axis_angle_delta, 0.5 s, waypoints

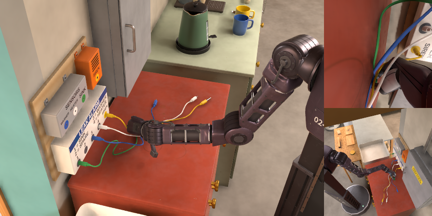R 245 -607 10, -63 -49 -60, 61 -80 1, 3, tips 12 27 104, 14 48 106, 6 37 62, -8 34 55, -18 33 50. Base. Camera 840 211 991, -49 -57 -66, -76 65 0

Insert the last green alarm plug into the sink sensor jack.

position: 0.8 0.3 4.2; rotation: 0.20 -0.10 0.98 2.5; gripper: 0.0; thumb: 0.1 0.9 -0.3; index: 0.1 -1.0 -0.4; middle: 0.0 0.0 -0.6; ring: 0.0 0.0 -0.3; little: 0.1 0.0 -0.4
